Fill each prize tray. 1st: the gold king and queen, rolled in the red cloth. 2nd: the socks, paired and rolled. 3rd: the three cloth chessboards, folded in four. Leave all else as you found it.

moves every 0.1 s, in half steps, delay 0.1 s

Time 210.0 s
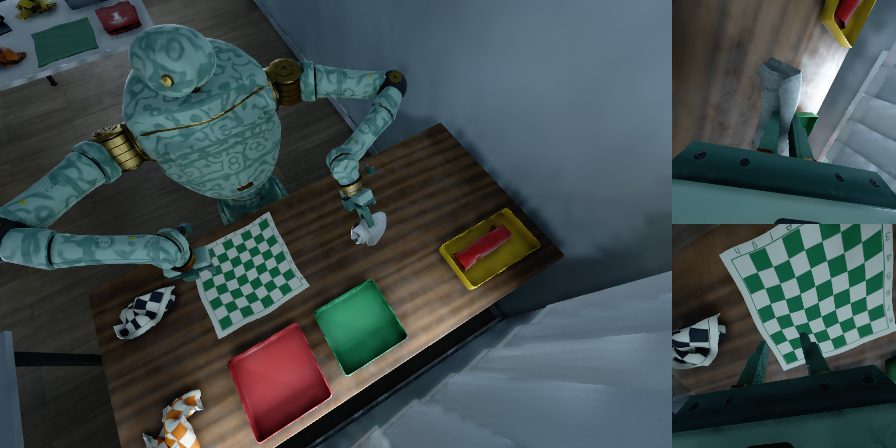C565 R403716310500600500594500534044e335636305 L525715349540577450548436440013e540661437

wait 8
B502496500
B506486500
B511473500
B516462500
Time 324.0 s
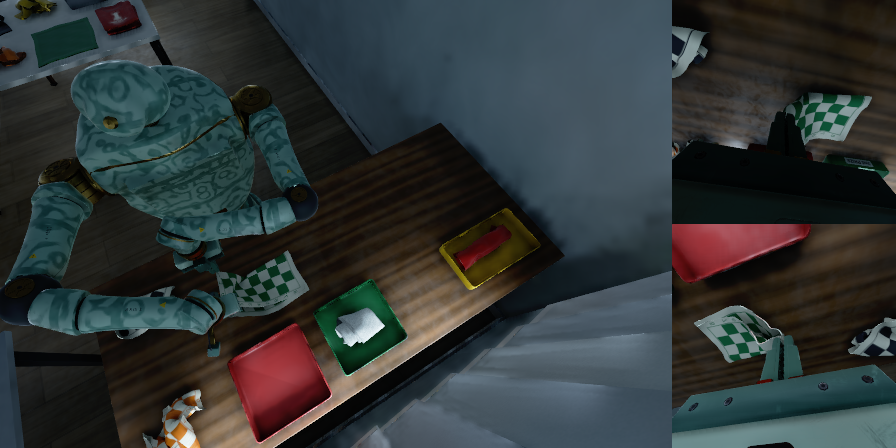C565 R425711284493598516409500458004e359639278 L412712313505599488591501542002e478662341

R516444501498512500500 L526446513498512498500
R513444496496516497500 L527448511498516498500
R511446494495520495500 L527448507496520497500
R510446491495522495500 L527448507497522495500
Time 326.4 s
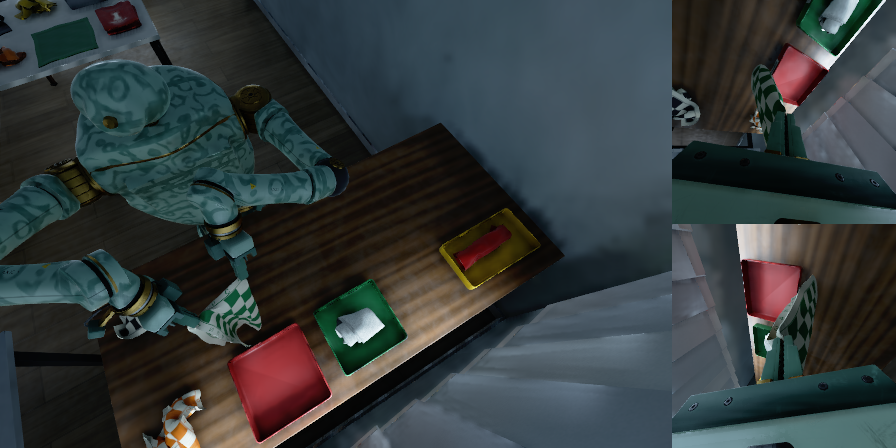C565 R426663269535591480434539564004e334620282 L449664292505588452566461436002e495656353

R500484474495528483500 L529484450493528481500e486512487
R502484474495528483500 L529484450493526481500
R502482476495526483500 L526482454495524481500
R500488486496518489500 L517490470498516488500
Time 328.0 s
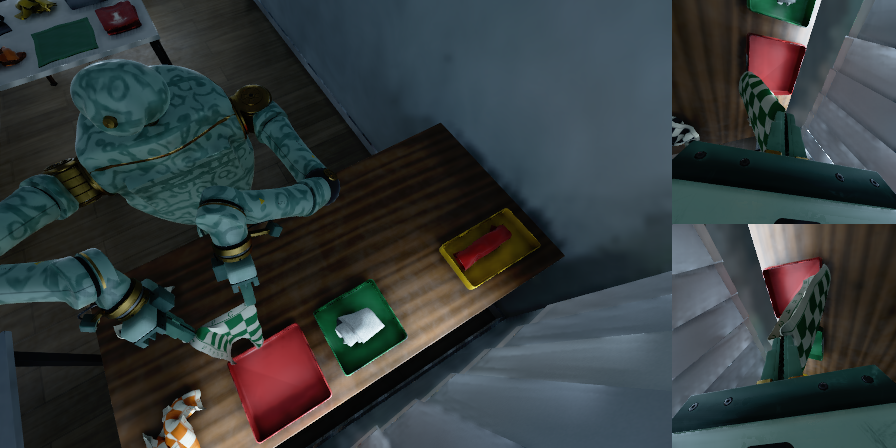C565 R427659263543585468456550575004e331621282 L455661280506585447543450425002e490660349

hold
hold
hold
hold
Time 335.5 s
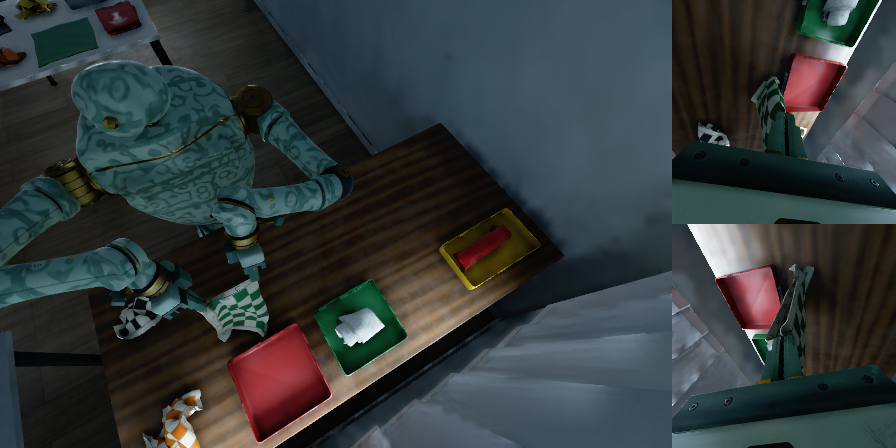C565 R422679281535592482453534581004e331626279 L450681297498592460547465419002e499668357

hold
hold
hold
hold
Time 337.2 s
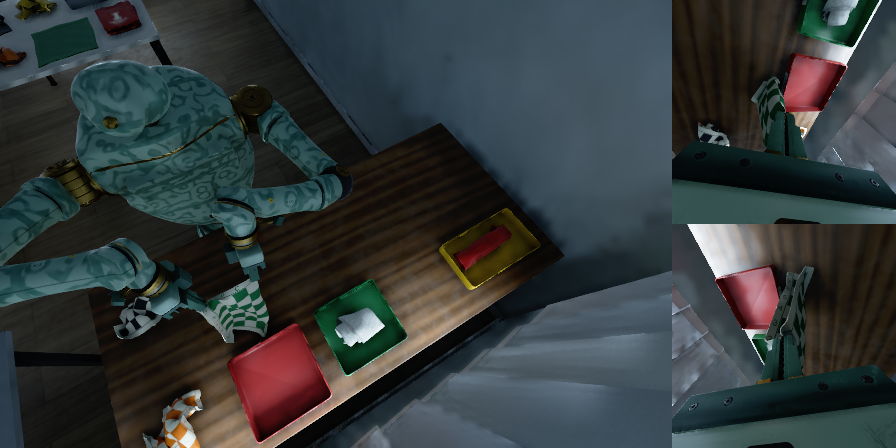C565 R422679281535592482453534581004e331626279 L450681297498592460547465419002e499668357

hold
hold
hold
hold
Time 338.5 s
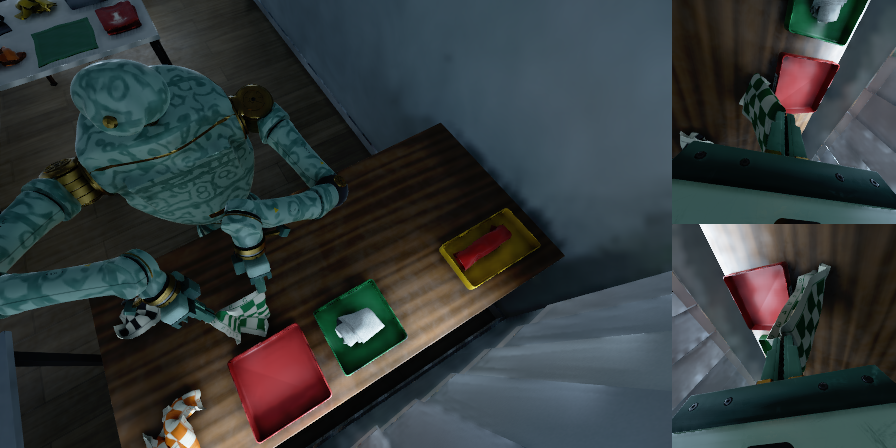C565 R426686275539589475454542578004e333630278 L453687291502589454545458421002e495679358

R518512463491502494500 L524512466491498494500
R518514465491500494500 L524514466491500494500
R518514465490500496500 L524514466491500494500
R518512465490500496500 L524514466491498492500
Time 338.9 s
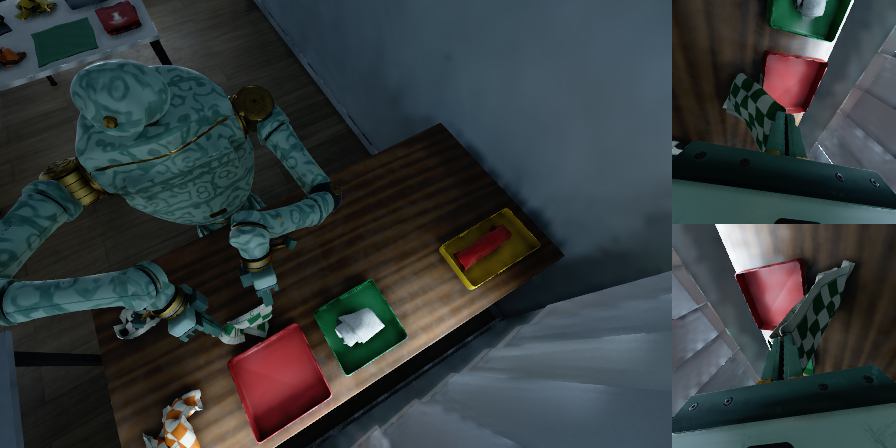C565 R430689267542585470456548576004e335632277 L458690283505586449544452424002e491686357

R518514465490502496500 L524512466491498492500
R518514465491502494500 L524514467491500492500
R518516465491500494500 L524516467491500494500
R518514466491500494500 L524516467489498494500
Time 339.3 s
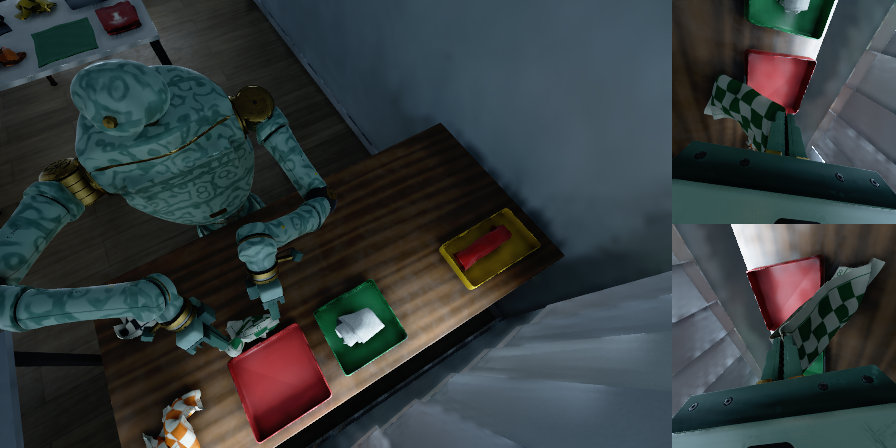C565 R435692259545582464458554573004e338636275 L462693276508582444542446427002e488691357

R516516466490502496500e514508498 L522514467489498492500
R516514464488502496500 L522514467491500492500
R518514466489500494500 L524514467491500494500
R516514464491500494500 L524514466489498494500
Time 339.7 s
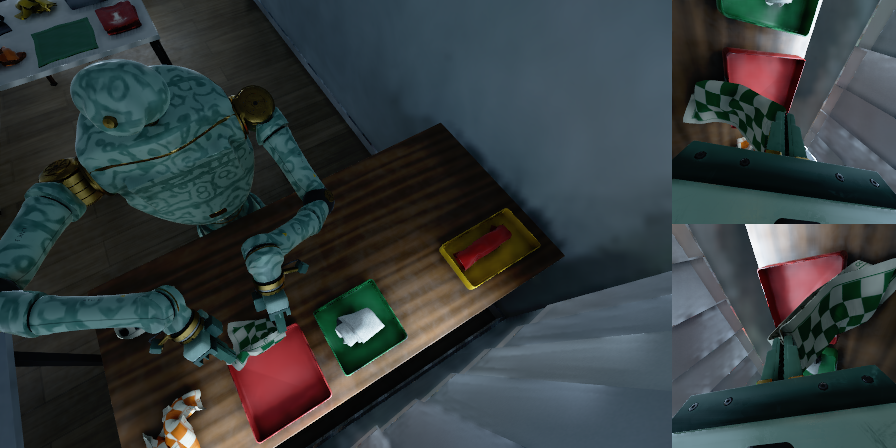C565 R439696251548577458460561568004e342640275 L467697268512577438539439431002e486694357

R516512462491502494500 L524512466489498492500
R516510464489502494500 L524510466491500492500
R518508465489500494500 L524508466491500494500
R516508462490500496500 L524508466491498494500
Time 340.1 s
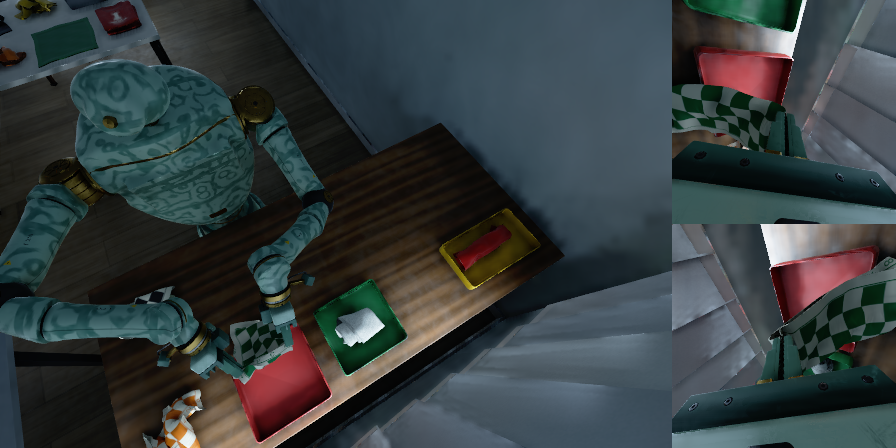C565 R444698244552572454463568564004e345644274 L472700260514572432537433436002e485694357

R516506462490502496500 L522508465491498492500
R516506462489502494500e516510501 L522506465489500492500
R516506464489500494500e516512501 L523506469491500494500
R510504477 L517504483495498495500
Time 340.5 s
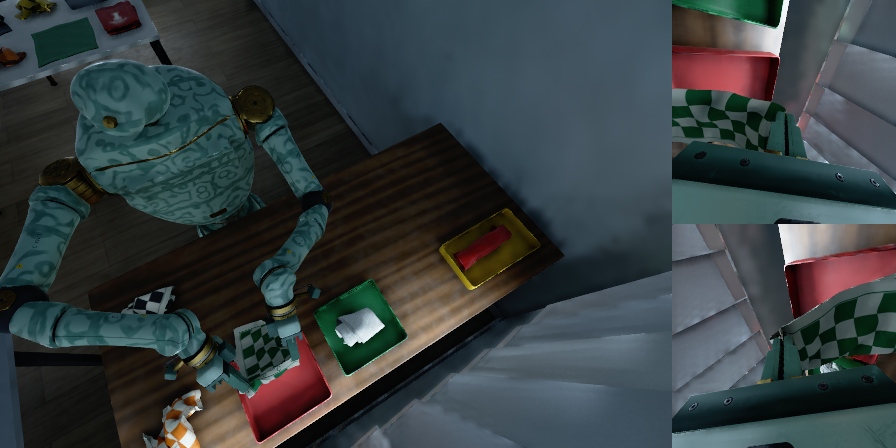C565 R448700236554567449466573559004e348647274 L476701252517567428534427441002e485693355

hold
hold
L504500503
hold
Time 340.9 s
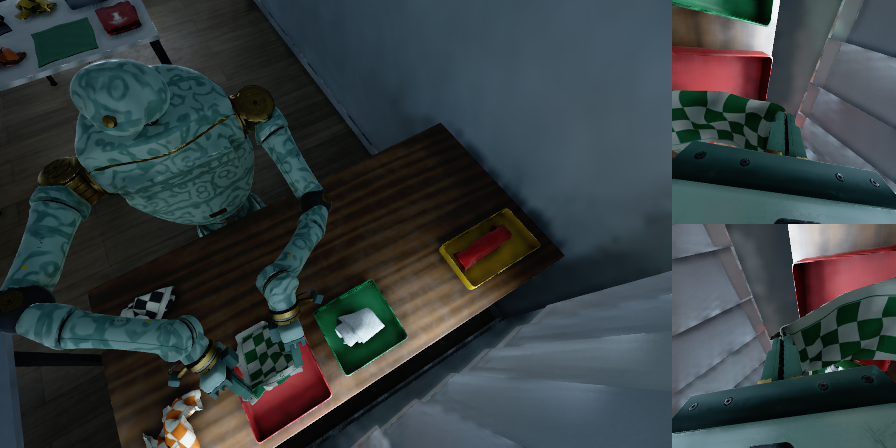C565 R449700234555565448466574558004e349648274 L477702250518565427534426442002e484692355

hold
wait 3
R502488486498502500500 L510490489498500500500
R511476471 L516478476498500498500
R514472466496502499500 L521472471498498498500
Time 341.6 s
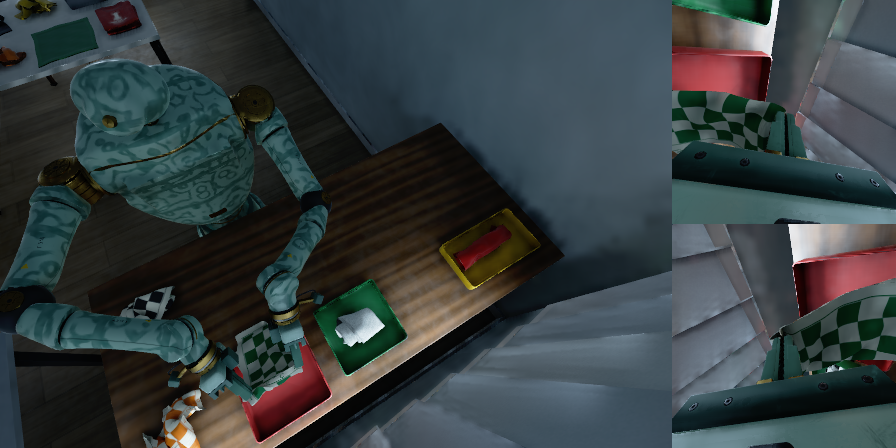C565 R449700233555565448466575558004e349648274 L477701249518565426534425442002e484692355

R514472466 L521472469496498497500
R514472466496500497500 L521472469
R514472466494500497500 L521474471497500495500
R514476464494502497500 L521478469495498495500
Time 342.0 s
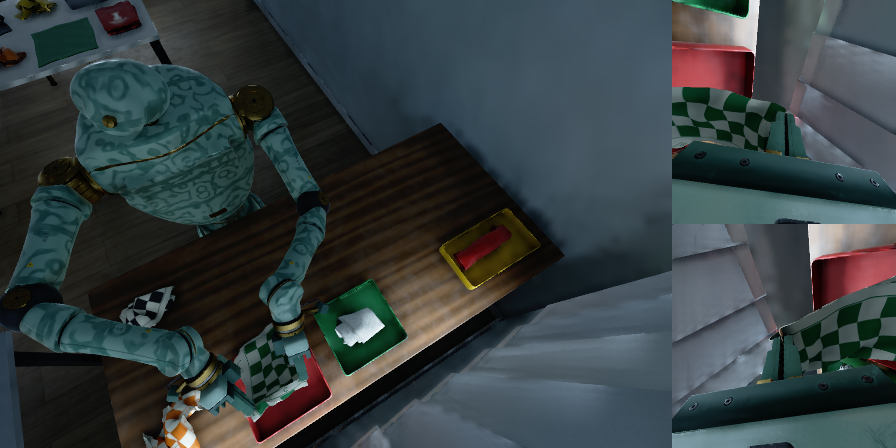C565 R454694225556563447467576556004e354647275 L481694241518563425533424444002e482684349

R514482464494502497500 L521484469495498495500
R509500471 L516500476
R503518482496502499500 L511518486496498497500
R497530491 L507532493
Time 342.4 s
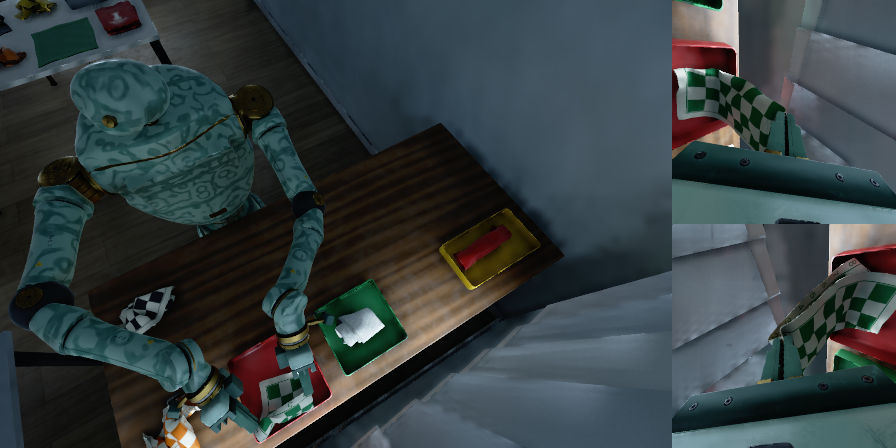C565 R457691219557561445469578554004e358649276 L484692236520561423531422446002e480680346

R497540495 L504540501500500498500
R494542497e502518498 L502546502
R494544501e502516498 L501546504502498500500
R491542505504500503500 L499544506504498501500
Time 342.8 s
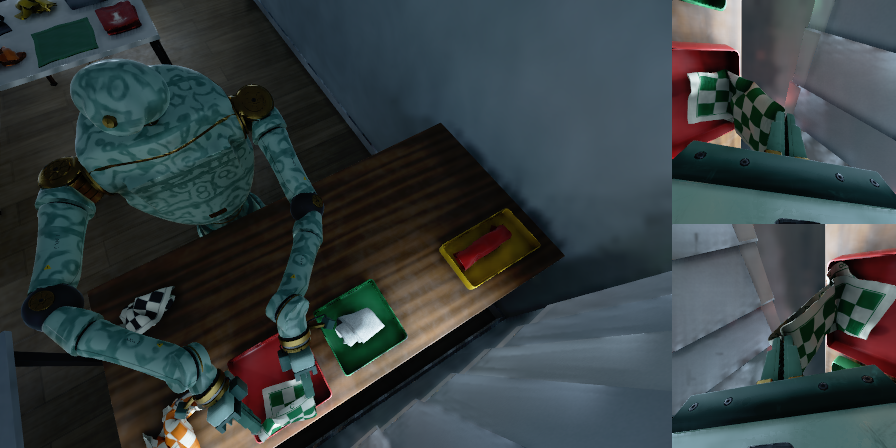C565 R456700218557560444469579553004e359654275 L484702234520560423531421447002e479685347

R489542506507500505500 L498542510506500501500
R489542506507502505500 L496542512508500503500
R491540507505502505500 L498542512508498503500
R491524503 L501528508506498501500
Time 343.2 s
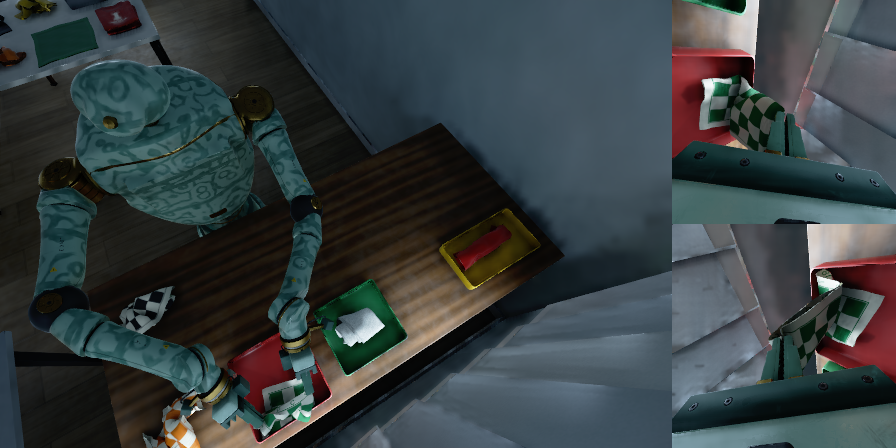C565 R455710220555564447467575557004e359658275 L483710236518564425533424443002e478688348

R494508501
hold
hold
hold
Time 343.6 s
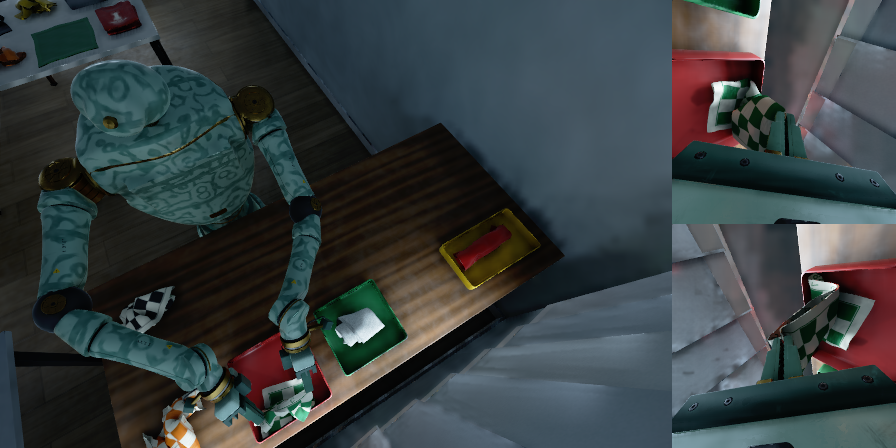C565 R455712220555565447466575557004e359658275 L482713236518565426534426442002e478688348

hold
R494470501502500500500 L501470506
R493440505 L500442510502500500500
R492426509502502502500 L500428512504500501500
R493426507502502502500 L500430512
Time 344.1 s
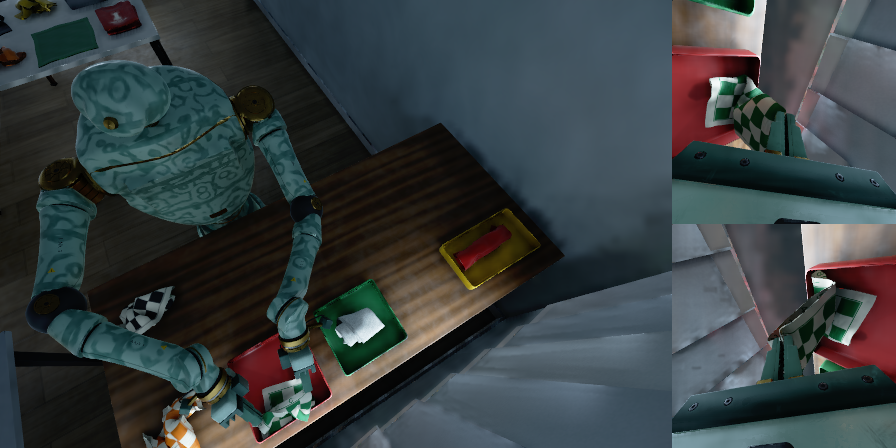C565 R454704221555566448466574558004e357653275 L482705237517566427534426442002e479685347

R493428505e491452503 L498428510502498500500
R491428505502500502500 L498430510502498500500
R491426507 L498426510504498501500
R490428511504502503500 L498430514
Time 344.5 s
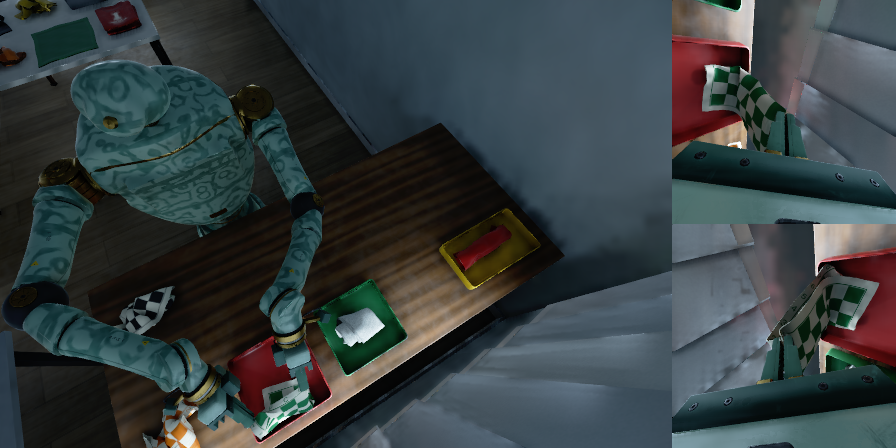C565 R453689223554567449465573559004e355644276 L481690239517567428535427441002e479678345

R486432520506502503500 L492436523506500501500
R481440531507502505500 L488442535508500503500
R478442537507500505500 L483442542510500504500
R475442538509500506500 L483446542510498504500
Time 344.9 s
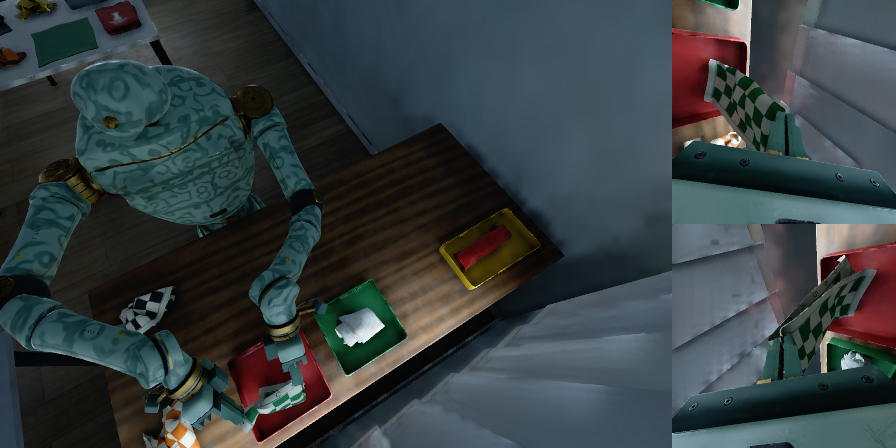C565 R451677227553570451464570562004e353637277 L479678243516570430536430438002e480674344

R476442536509502506500 L483446540510498504500
R475444538509502506500 L481446541512500504500
R475450542509500508500 L480450545512500504500
R474458544509500508500 L478458547511498506500
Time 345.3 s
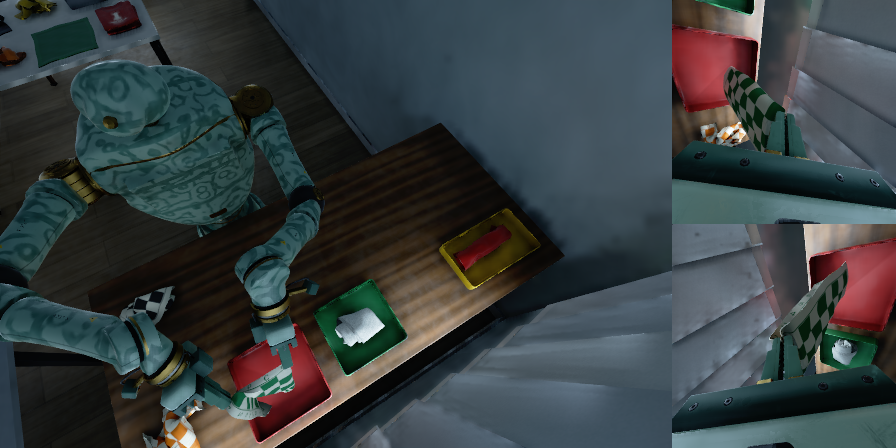C565 R446664236550575457462564567004e348627279 L474665252513575435538436433002e480668343

R471474552509500506500 L477476553509498506500
R466488557509500506500e470472509 L474490560512500504500
R465496561511502506500 L471498564512500504500
R465498563511502508500 L471498566512500504500
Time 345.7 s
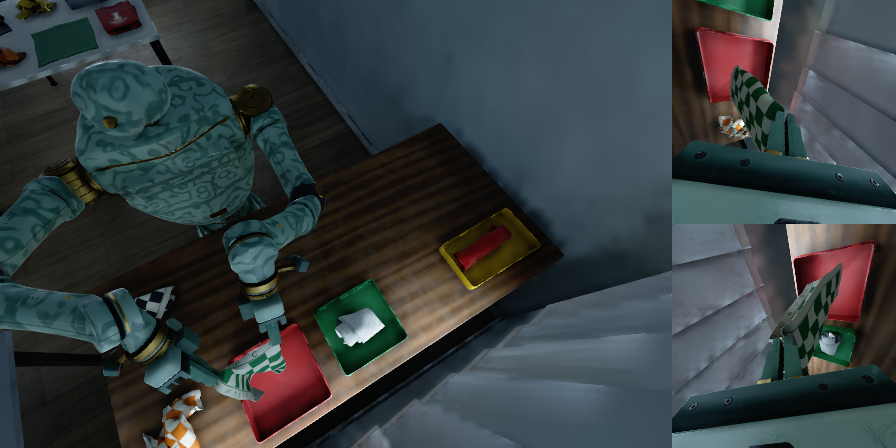C565 R441660246547579461459559570004e344623280 L469661262510579439541441430002e481667344

R465498563511500508500 L469500564511500506500e544472526
R465496563509500508500 L471500564513498506500e550458531
R465498563509500506500 L471500564513498506500
R465500563511500506500 L471500564511500506500
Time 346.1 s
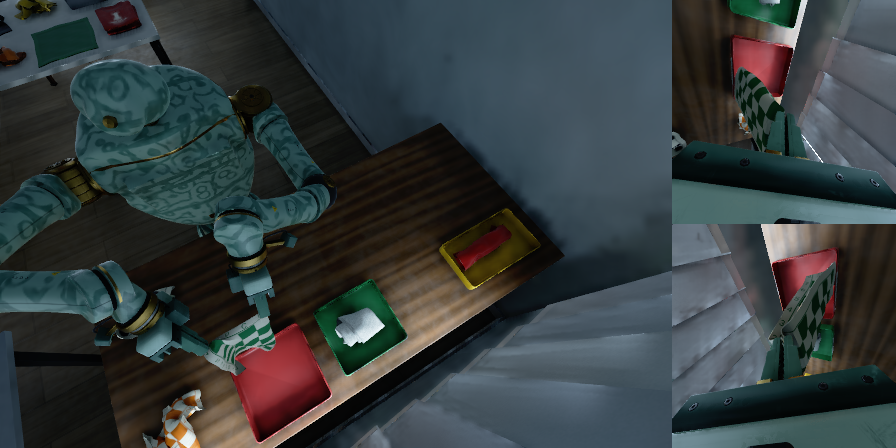C565 R433659261543584467457551574004e336619282 L461661277507584446543449426002e491661350

R467506561513500508500 L471506562513500508500
R470510560515500509500 L473512562515500509500
R470516560517500507500 L476516561516502511500
R470516560517498507500 L476516559516502511500
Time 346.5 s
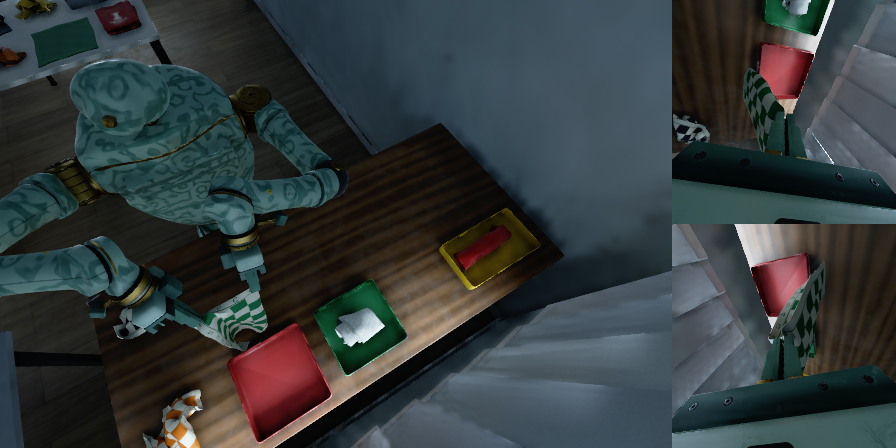C565 R427661273540588475455542578004e332618283 L455662290502588453546457422002e497656355

R470516560517498507500 L474516558514500511500e519490519
R472518558517500509500 L474518560514500511500e517496517
R475528553517500509500 L479528555516500511500
R478536547517500509500e496506497 L482536548518500511500
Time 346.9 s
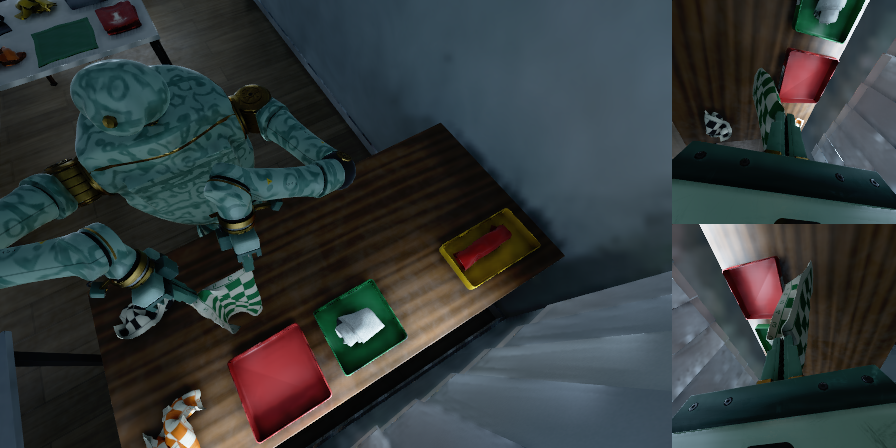C565 R421665286536592486452530582004e330620282 L449666302494592462548469418002e501655359

R481544541518500511500 L485544540518500511500
R484550536516500511500 L488552536517500509500
R489558527515500509500 L493558527515500509500
R491564517513500508500 L495564515513500506500e503552509
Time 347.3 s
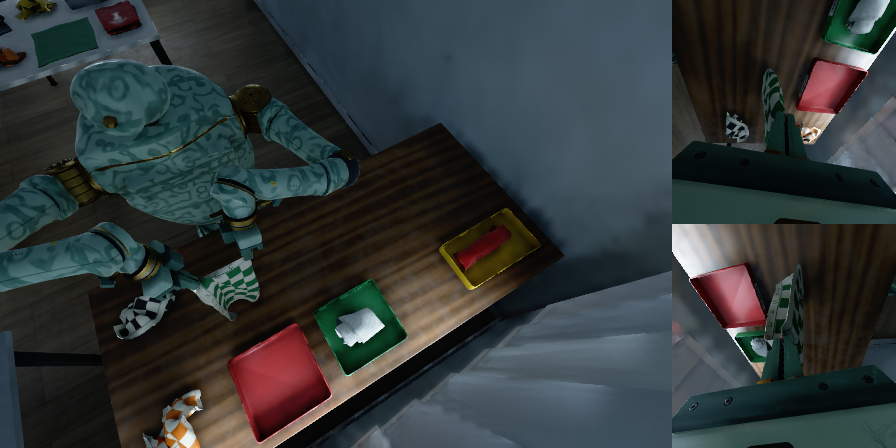C565 R418675294529596498451517585004e330624280 L446676310487595473550483415002e503661362

R494568509511500506500 L499568508511500506500e497558506
R495564503507500505500 L499564504510500504500e497556508
R498542502 L502540502
R498514502502500502500
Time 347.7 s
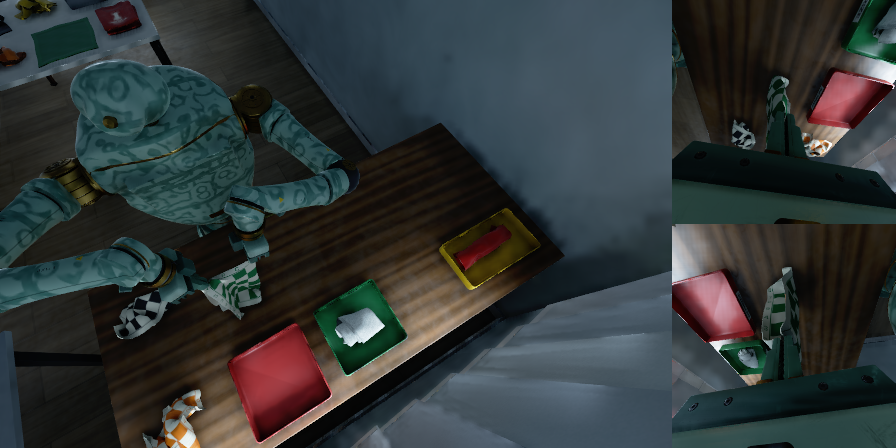C565 R417687295526596504450510586004e332629278 L445689312483597480550491414002e503670363

L500500502
hold
R498500500
hold
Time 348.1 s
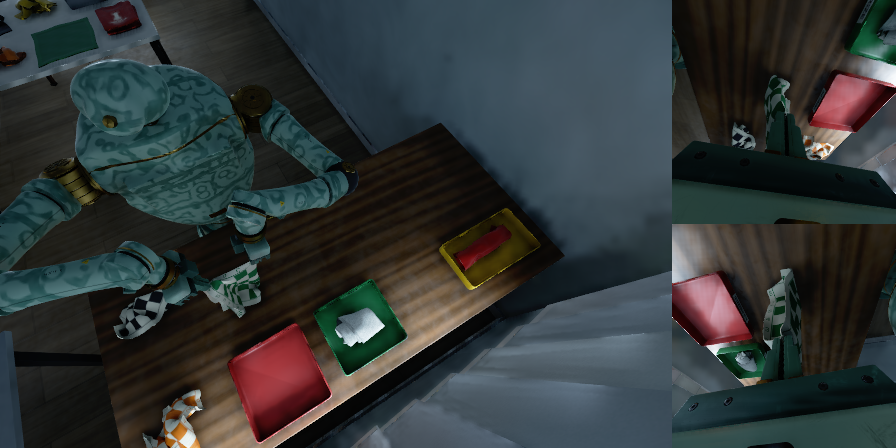C565 R417689295525597505450509586004e332630278 L445691312483597480550491414002e503672363

hold
hold
hold
hold
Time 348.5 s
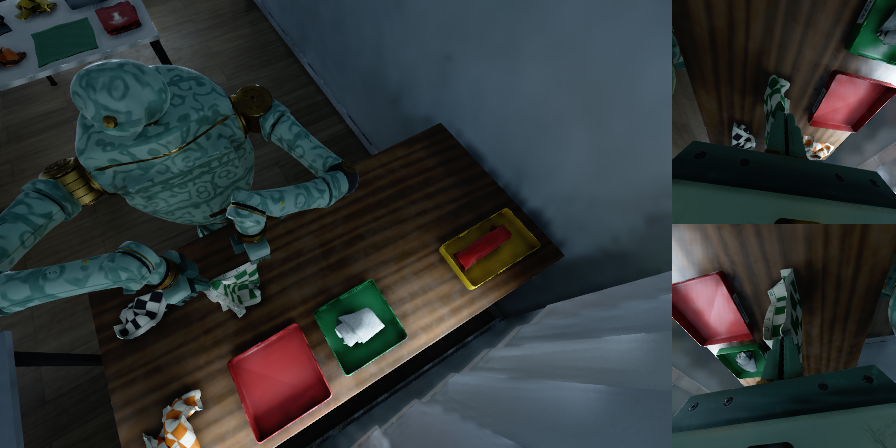C565 R417689295525597505450509586004e332630278 L445691312483597480550491414002e503672363

hold
hold
hold
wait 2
R504518515 L508518515
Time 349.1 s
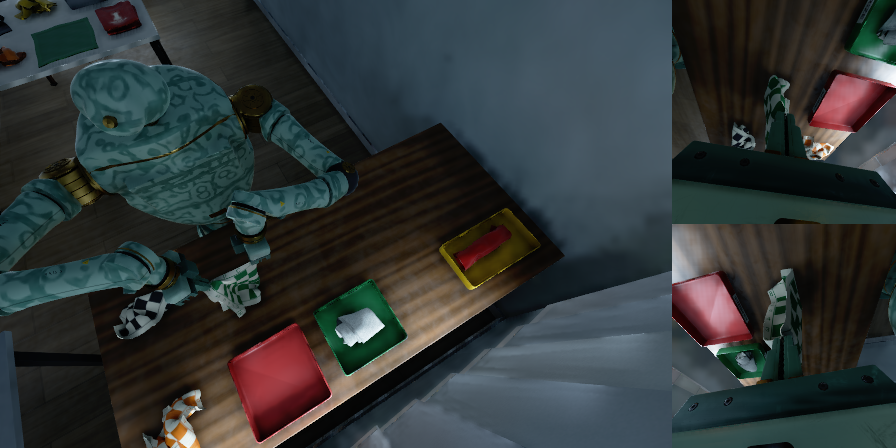C565 R417689295525597505450509586004e332630278 L445691311483597480550491414002e503672363

R511540530502500502500 L513538529502500502500
R514548537 L516548535504500503500
R514548535502500502500 L516548535
R510548536504500501500 L514546535502500500500
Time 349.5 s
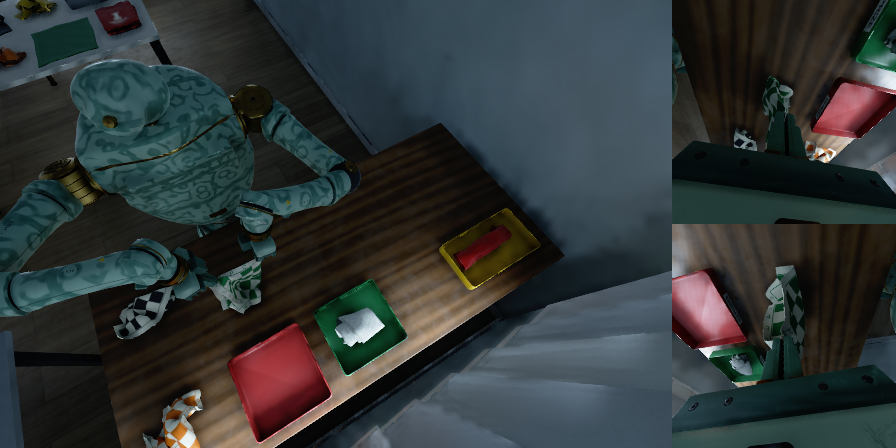C565 R420697301524597506450507586004e339633276 L448699317482597482550493414002e506680371

R512548537504500501500 L514546535504500501500e507542542
R514548537502500502500 L516546537e505542541
R514546537501500504500 L516546537504500499500
R514546539501500504500 L516546537506500499500
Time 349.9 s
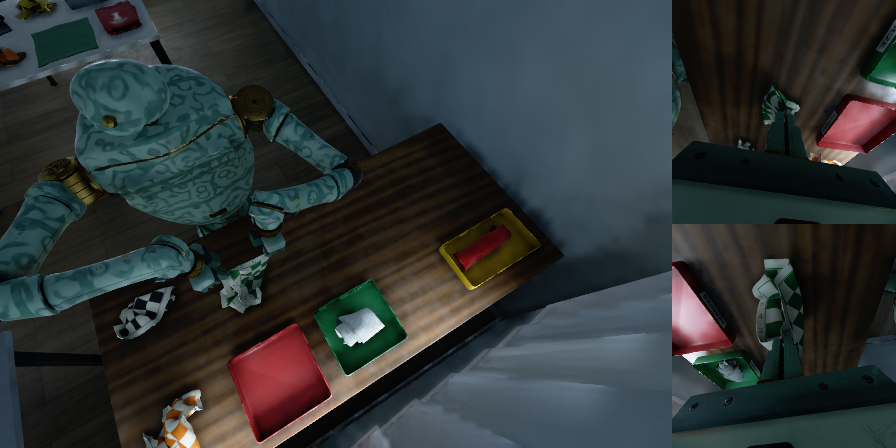C565 R423708308523597508450505586004e346639275 L451709325482597483550495414002e507689380

R512546537501500504500 L516544535
R514546537503500505500 L516544537504500501500
R514546537503500505500 L516544537504500499500
R514546539501500504500 L516546537504500499500e498530550
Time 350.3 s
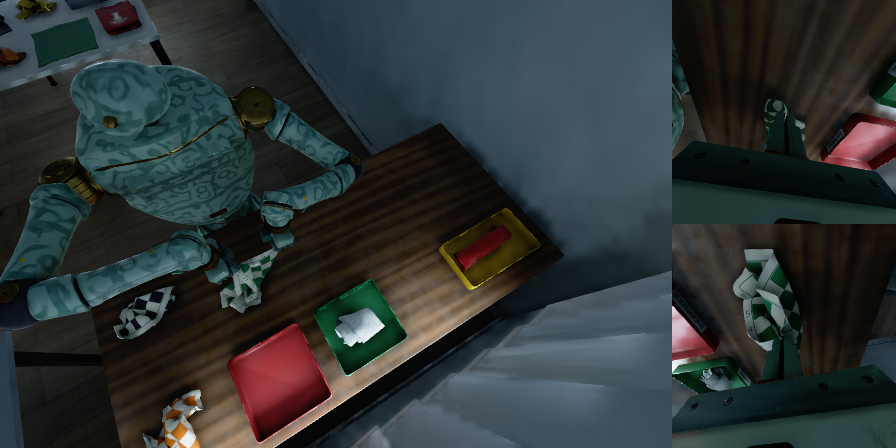C565 R426716315521597509450503586004e354643275 L454718331481597486550497413002e508693388

R514546537501500504500 L516546537504500499500e495530552
R514548535501500504500e537562506 L519546534504500499500e495526552
R517548533499500504500e532582505 L519546532503500496500e494522550
R517550531497502504500e531582511 L519546532503498496500e491522551
